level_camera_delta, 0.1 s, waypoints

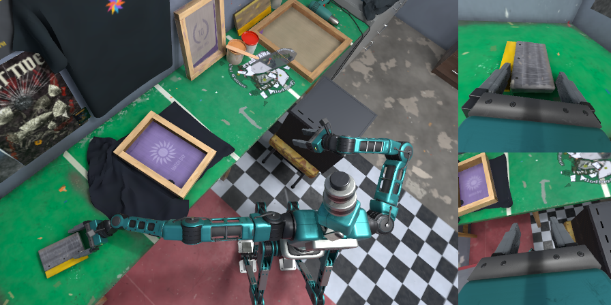R 454 1069 563, -53 71 47, 67 0 74, 62. L -441 1286 138, -86 37 -36, -38 1 92, 94. Camera 1319, 12 91 40, 99 -14 0

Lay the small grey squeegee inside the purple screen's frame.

R500500500500500500500 L500499500500500500460
